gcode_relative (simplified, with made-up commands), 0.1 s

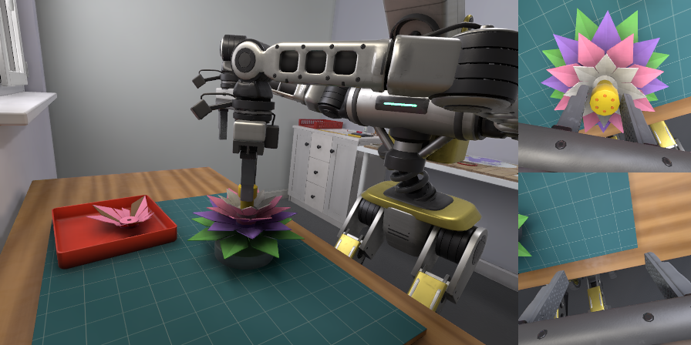R 371 -282 943, 0 0 -100, -12 -99 0, 97. L 479 -56 894, 0 0 -100, -66 -75 0, 40. Base. Camera 768 326 1057, -61 -75 -26, -79 61 7

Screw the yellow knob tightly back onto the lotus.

T2 G91 G1 X0.0 Y0.0 Z0.0 A0.0 B0.0 C0.0 S47.2
